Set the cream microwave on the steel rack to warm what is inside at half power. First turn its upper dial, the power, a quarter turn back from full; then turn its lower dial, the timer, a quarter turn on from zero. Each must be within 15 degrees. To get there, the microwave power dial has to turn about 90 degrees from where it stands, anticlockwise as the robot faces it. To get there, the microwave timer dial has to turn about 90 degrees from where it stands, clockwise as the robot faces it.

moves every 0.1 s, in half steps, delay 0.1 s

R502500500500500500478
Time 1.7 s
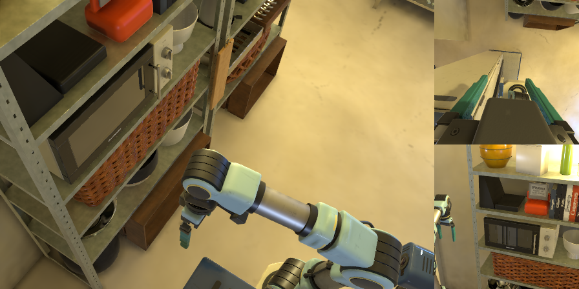C557 R512729332500600500553500585080e594694306

R498502508500502502500
R493504523498504508500
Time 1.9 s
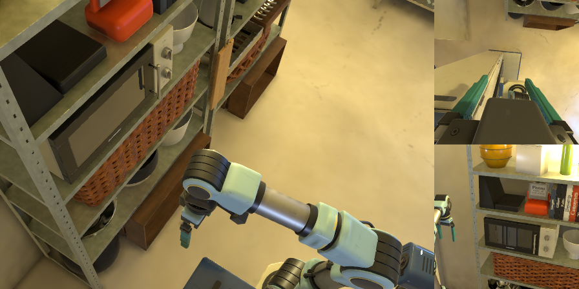C557 R512729332500600500553500585074e594694306

R485512548497510516500
R480520575495518523500
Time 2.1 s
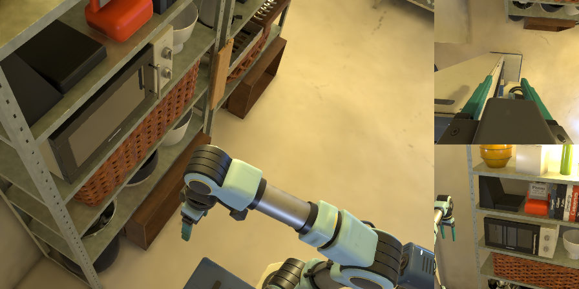C557 R511730335496600499555503583058e594694306

R479524596494522527500
R482526601494522529500
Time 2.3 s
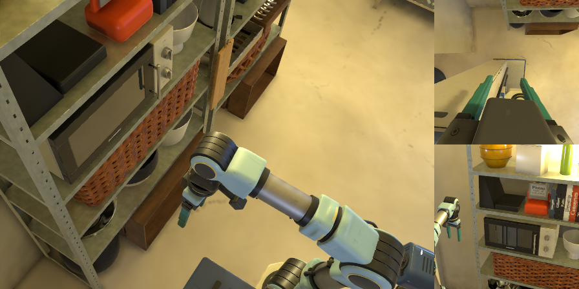C557 R509733345486599497561511579058e594694306

R485526599493522531500
R489526600493522531500
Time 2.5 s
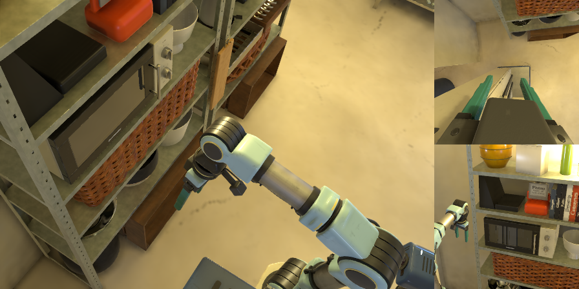C557 R507736356475597496566520573058e594694306

R490528600495522532500
R492528601495522532500
